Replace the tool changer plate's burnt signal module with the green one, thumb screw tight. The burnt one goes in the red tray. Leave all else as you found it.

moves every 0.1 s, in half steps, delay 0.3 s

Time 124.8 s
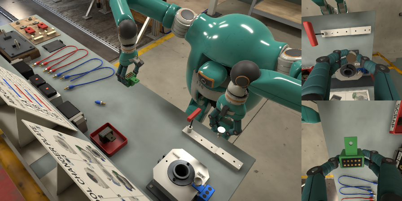C545 R487664447500600499432499426045t500469645i512531646m488531646e475602522 L569652368500600500564500423016t500518645i512485647m488485646e638603339

R537498400e488508383
R535500402e500506385
R535500399499500502500
R538500399
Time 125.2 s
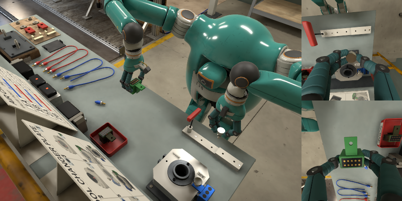C545 R494659427501600500432501427045t500469645i512531646m488531646e469603500 L569653368500600500564500423016t500518645i512485647m488485646e637604339

R537500400
R537500400
R537500400
R535500399e547500406
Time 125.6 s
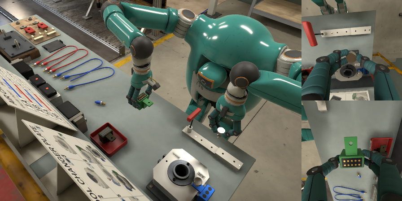C545 R502659405500600500432500427045t500469645i512531646m488531646e471605476 L569653368500600500564500423016t500518645i512485647m488485646e637604339

R534500400e553498412
R537498400e559500414
R533504408
R528508419
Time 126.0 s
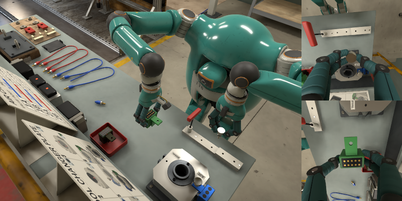C545 R510659383500600500432500427045t500469645i512531646m488531646e479606454 L569653368500600500564500423016t500518645i512485647m488485646e637604339

R520518441499502502500
R511536468
R503544487
R498542496
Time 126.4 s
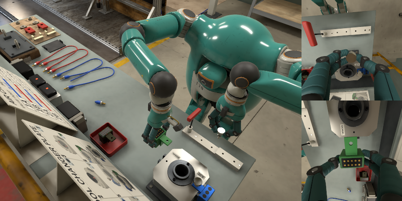C545 R517661364500600501432501427045t500469645i512531646m488531646e492607436 L569653368500600500564500423016t500518645i512485647m488485646e637604339

R500530500
hold
R500502500 Lm500515494
hold
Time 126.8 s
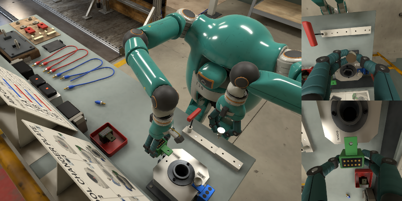C545 R517669362500600500431500428045t500469645i512531646m488531646e495612432 L569653368500600500564500423016t500518645i512485647m488485646e637604339

R500500500
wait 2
R500502500498500499500
R500506500
R499508502
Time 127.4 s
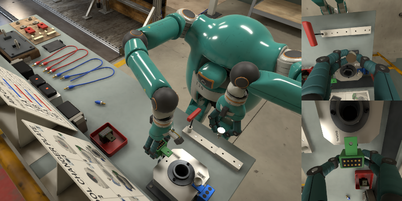C545 R518671362500600500431500428045t500469645i512531646m488531646e495613433 L569653368500600500564500423016t500518645i512485647m488485646e637604339

R500510503
R499510502
R499510502
R499510502
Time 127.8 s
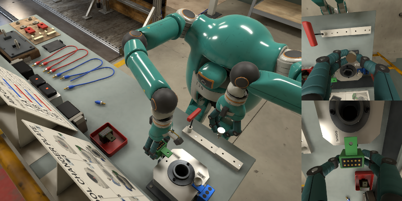C545 R517672362500600499431500428045t500469645i512531646m488531646e494614433 L569653368500600500564500423016t500518645i512485647m488485646e637604339

R500512500
R500510500
R501510498
R501510498
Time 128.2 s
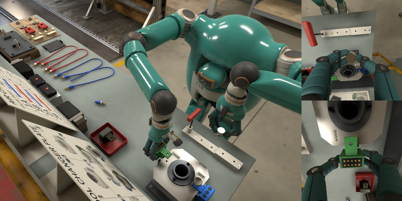C545 R517674362500600500431500428045t500469645i512531646m488531646e494615433 L569653368500600500564500423016t500518645i512485647m488485646e637604339

R503510500
R502510501
R502510501
R500512500e500500500
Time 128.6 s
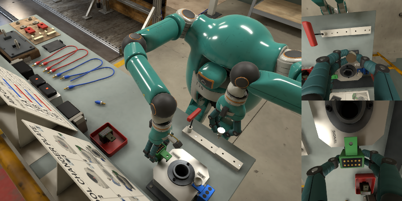C545 R517677362500600499431500428045t500469645i512532646m488532646e494617433 L569653368500600500564500423016t500518645i512485647m488485646e637604339

R500512500
R500510500
R502508501
R502510501
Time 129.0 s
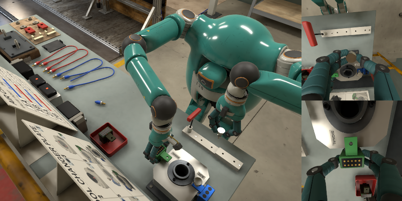C545 R518679362500600500431500428045t500469645i512532646m488532646e494617433 L569653368500600500564500423016t500518645i512485647m488485646e637604339

R500512500
R500512500
R500510500
R502508501
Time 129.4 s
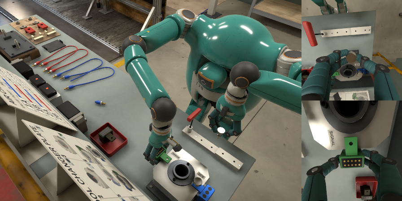C545 R518681362500600499431500428045t500469645i512532646m488532646e494618433 L569653368500600500564500423016t500518645i512485647m488485646e637604339

R502510501
R500508500
hold
hold
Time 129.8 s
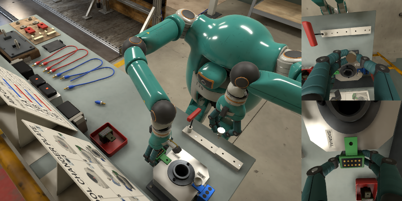C545 R518684362500600499431500428045t500469645i512532646m488532646e494620432 L569653368500600500564500423016t500518645i512485647m488485646e637604339

hold
R500500500
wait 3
R500500500
hold
hold
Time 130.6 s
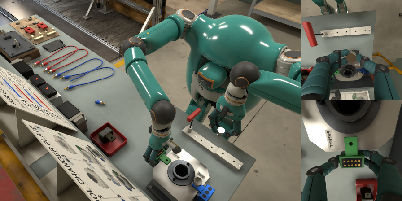C545 R518684362500600499431500428045t500469645i512532646m488532646e494620432 L569653368500600500564500423016t500518645i512485647m488485646e637604339

hold
Rt500521494i500483496m500482496
Rt500506499i500495499m500495499
Rt500499500i500501500m500501500
Rt500498500i500502500m500502500
Rt500497500i500503500m500503500
Rt500496500i500504500m500504500
Rt500493500i500506500m500506500
Rt500495500i500504500m500504500
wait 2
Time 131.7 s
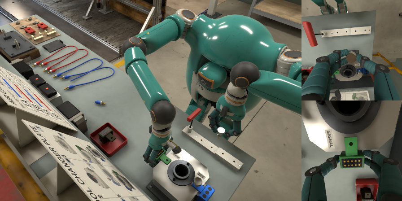C545 R518684362500600500431500428055t500464645i512536646m488536646e494620432 L569653368500600500564500423016t500518645i512485647m488485646e637604339

R500496500
R500482500
R500462500
R499436502
R495420509
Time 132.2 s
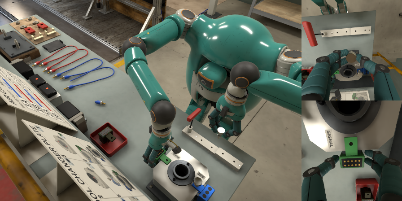C545 R518684362500600500431500428062t500460645i512539646m488539646e494620432 L569653368500600500564500423016t500518645i512485647m488485646e637604339

R480424530
R462440554
R450460573e442472569 L497500500
R445478582e442480579 L488500498500498500500
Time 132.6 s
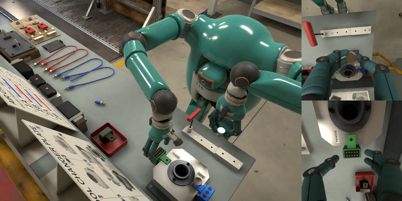C545 R517671362500600499431499428062t500460645i512539646m488539646e494614434 L569653368500600500564500423016t500518645i512485647m488485646e637604339

R443486583501500498500e446490583 L470500493500492500500
R443484583e452490585 L446500486500488500500
R442488585 L423504480500482500500
R445490582 L408504475498478499500
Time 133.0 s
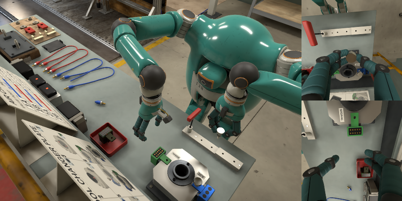C545 R508662377500600499431499428062t500460645i512539646m488539646e482608447 L568653368500600500564500423016t500518645i512485647m488485646e636604339

R448486574 L402502473497478500500
R456488565 L402504473499478502500
R469492547 L405504473499478502500
R481496529 L411504475499478502500
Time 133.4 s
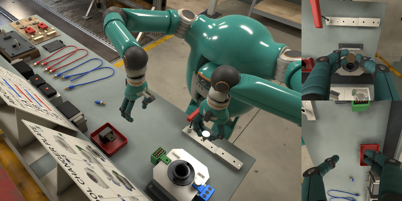C545 R496659395500600499431499428062t500460645i512539646m488539646e473606466 L553653364501600501574500432016t500518645i512485647m488485646e623605340

R490500512 L430512481499482502500
R497500503 L449520486499484502500
L471532491497486503500
L490538497499488502500
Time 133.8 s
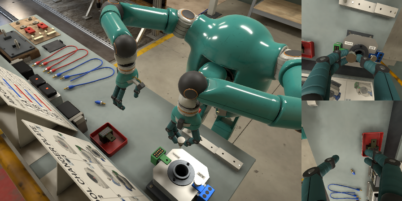C545 R488657406501600499431500428062t500460645i512539646m488539646e470606478 L532654358501600501584499445016t500518645i512485647m488485646e605606345

L498538499499492502500
L500532500499494502500
L500520500
L500506500502498501500
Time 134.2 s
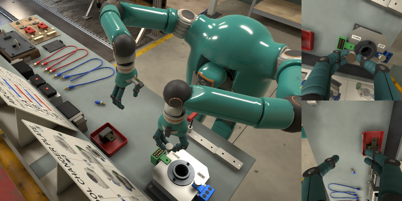C545 R488657406501600499431500428062t500460645i512539646m488539646e470606478 L525661356501600500589499455016t500518645i512485647m488485646e599609348

hold
hold
hold
L500502500
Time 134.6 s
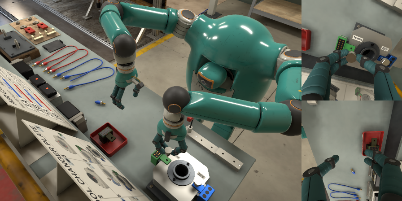C545 R488657406501600499431500428062t500460645i512539646m488539646e470606478 L525665356500600500590500457016t500518645i512485647m488485646e599612347

L500506500
L499510502
L499512502
L500512500
L500510500
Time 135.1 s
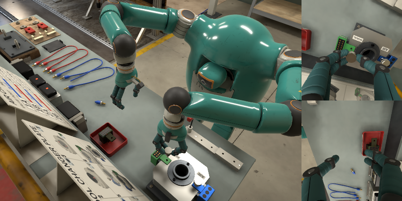C545 R488657406501600499431500428062t500460645i512539646m488539646e470606478 L525666356500600500591500458016t500518645i512485647m488485646e599612347

L500510500
L500510500
L500510500
L500510500
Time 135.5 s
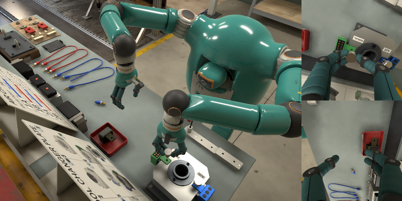C545 R488657406501600499431500428062t500460645i512539646m488539646e470606478 L525668356500600500591500458016t500518645i512485647m488485646e599613347

L500510500
L500510500
L500512500
L500512500
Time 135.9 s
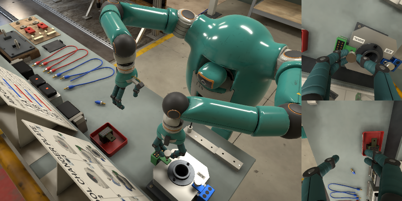C545 R488657406501600499431500428062t500460645i512539646m488539646e470606478 L525671356500600500591500458016t500518645i512485647m488485646e599614346

L500510500
L500510500
hold
L500502500
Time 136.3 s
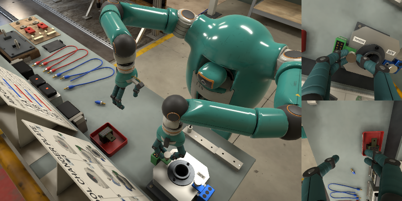C545 R488657406501600499431500428062t500460645i512539646m488539646e470606478 L525673356500600500591500458016t500518645i512485647m488485646e599616346

L500500500
hold
hold
hold
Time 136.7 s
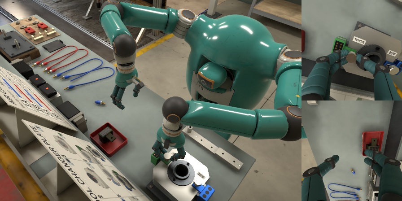C545 R488657406501600499431500428062t500460645i512539646m488539646e470606478 L525674356500600500591500458016t500518645i512485647m488485646e599616346

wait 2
L499500502498516499500
L499500502498536499500
L499500502501566498500
L499500502501594498500
L499500502501608498500
L500500503501612498500
